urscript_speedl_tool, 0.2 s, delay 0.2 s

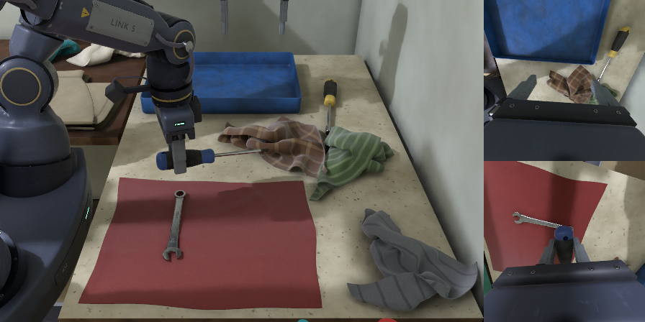R -113 511 705, 0 100 0, -31 0 95, 33. L 26 398 1032, 0 100 0, 100 0 -1, 110. Base. Camera 611, 0 59 81, 100 0 0

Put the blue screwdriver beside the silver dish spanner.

speedl(in_tool([0.028, -0.081, 0.012, -0.01, 0.00, -0.65]), a=5) # right
rq_move(255) # right
speedl(in_tool([0.000, 0.000, 0.000, 0.00, 0.00, 0.00]), a=5) # left
rq_move(0) # left
set_base([0.000, 0.000, 0.00])
